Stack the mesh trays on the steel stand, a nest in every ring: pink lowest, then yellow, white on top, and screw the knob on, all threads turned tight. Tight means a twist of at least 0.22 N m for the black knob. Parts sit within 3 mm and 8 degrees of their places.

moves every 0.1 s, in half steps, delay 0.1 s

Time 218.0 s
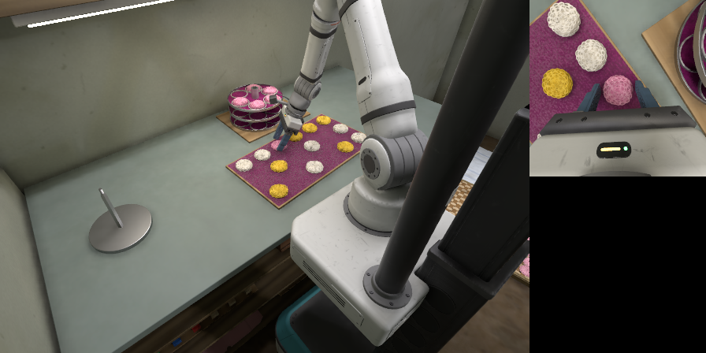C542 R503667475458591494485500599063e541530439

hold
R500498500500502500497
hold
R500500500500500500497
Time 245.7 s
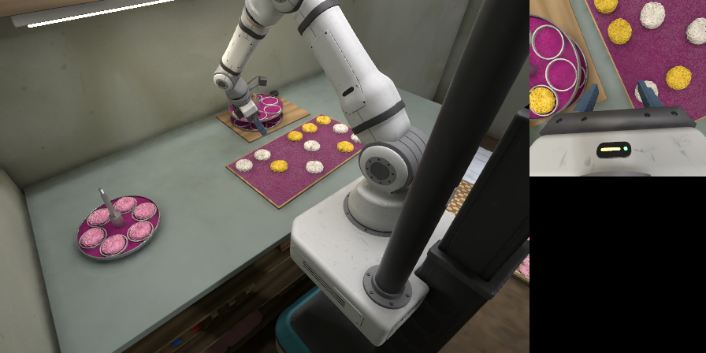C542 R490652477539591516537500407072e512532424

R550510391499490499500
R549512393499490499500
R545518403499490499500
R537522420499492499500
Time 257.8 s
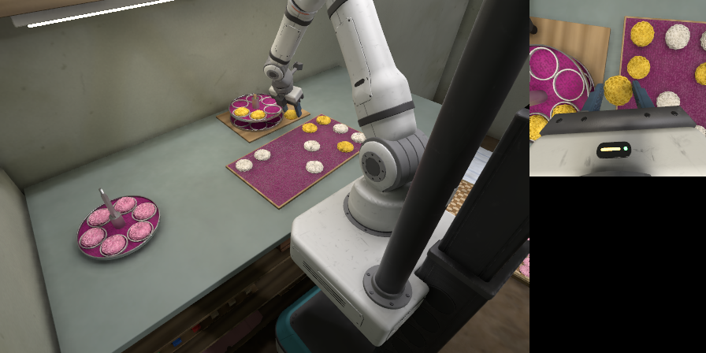C542 R518651505526591532578499438052e531527432

R458480600503490500500
R445480593500488500500
R436480585500488500500
R423480576501490501500
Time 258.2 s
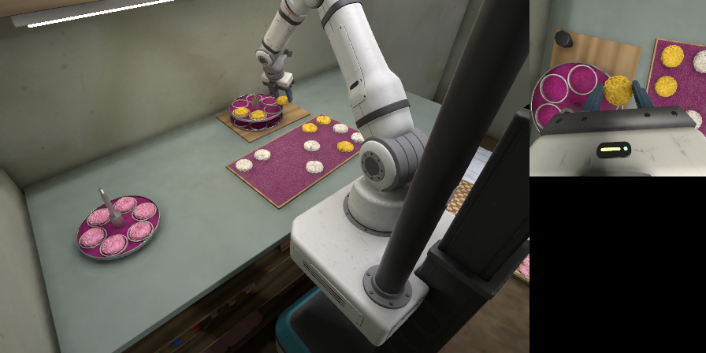C542 R510647526524591534583500444052e529535440

R415482569503490500500
R411484562503490500500
R413492556500490500500
R429510546500492500500
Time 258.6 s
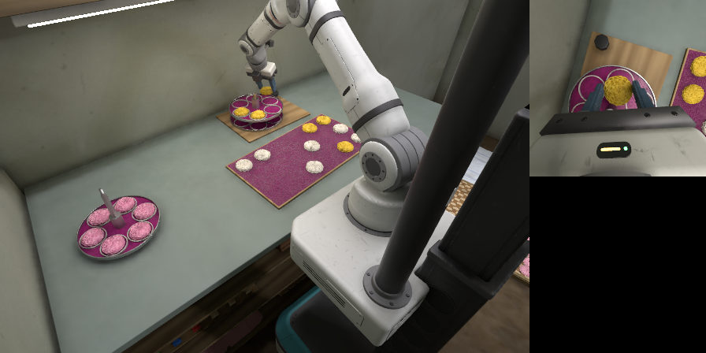C542 R493643540521591536587500450052e521547447

R448530534501492501500
R473534518
R488524508
R497512500
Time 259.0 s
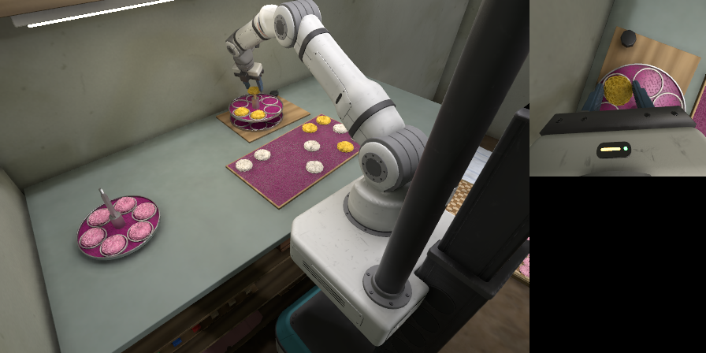C542 R482648547519591537589500454052e515559452

R500506500
hold
hold
hold
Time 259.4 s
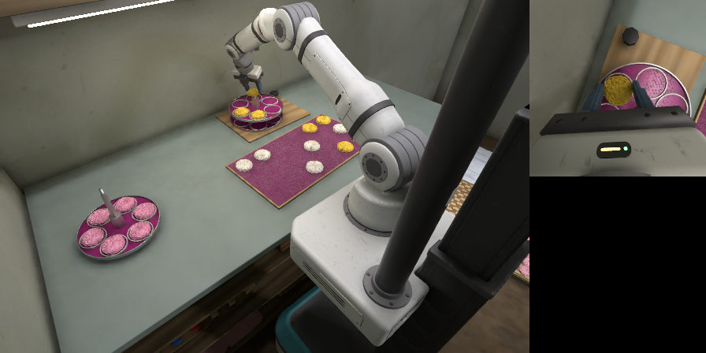C542 R482650548519591537589500454052e515560452

R500506500
R500514500
R500522503
R500522503
R500520503
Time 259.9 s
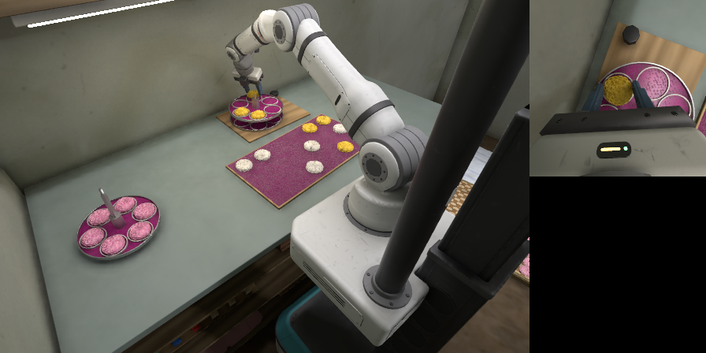C542 R481652548519591538589500454052e514562453

R501514501500500500508
hold
hold
hold
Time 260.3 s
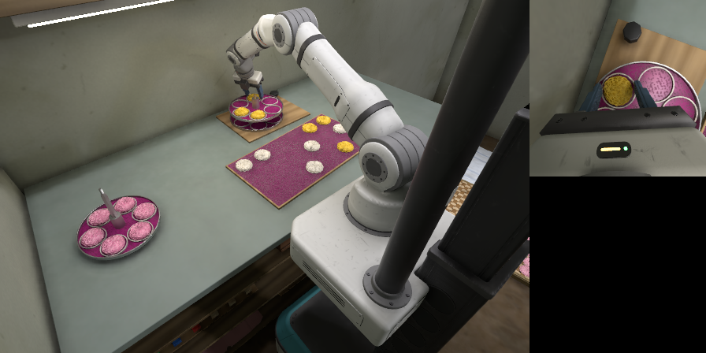C542 R482655548519591537589500454060e514564453

R500500500
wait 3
R501484499
R508472497500500500512
R537470483500504500500
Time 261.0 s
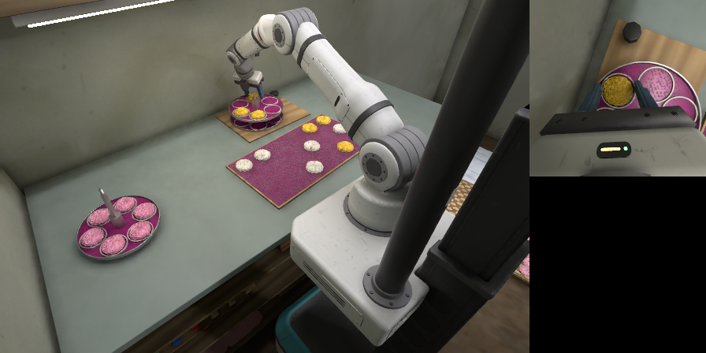C542 R482655548519591537589500454060e514563453

R573482467500512500500
R597490456500516500500
R607496451500518500500
R608500450499518499500
